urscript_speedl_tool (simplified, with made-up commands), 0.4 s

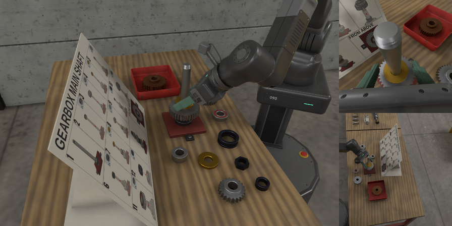R 51 445 637, -63 71 32, 45 0 89, 72. Base. Camera 537, 1 61 79, 100 -2 0

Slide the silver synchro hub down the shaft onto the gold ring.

speedl(in_tool([-0.038, -0.007, -0.055, 0.00, 0.00, 0.00]), a=5)
rq_move(89)
set_base([0.000, 0.000, 0.000])
